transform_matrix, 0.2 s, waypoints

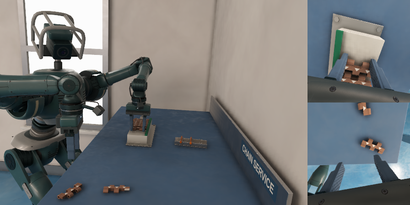R 442 -330 119, 2 0 -100, 56 -83 1, 64. L 421 104 60, -1 0 -100, -93 -38 1, 47. Base. Camera 968 -861 446, -42 88 -23, 89 45 5
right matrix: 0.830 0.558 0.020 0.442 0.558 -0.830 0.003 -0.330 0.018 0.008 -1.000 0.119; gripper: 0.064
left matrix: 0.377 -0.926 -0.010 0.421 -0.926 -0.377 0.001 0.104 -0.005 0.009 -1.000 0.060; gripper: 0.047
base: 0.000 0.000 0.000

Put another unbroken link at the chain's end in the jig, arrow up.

right matrix: 0.830 0.558 0.020 0.442 0.558 -0.830 0.003 -0.330 0.018 0.009 -1.000 0.119
left matrix: 0.376 -0.926 -0.010 0.419 -0.926 -0.376 0.002 0.112 -0.005 0.008 -1.000 0.059; gripper: 0.037
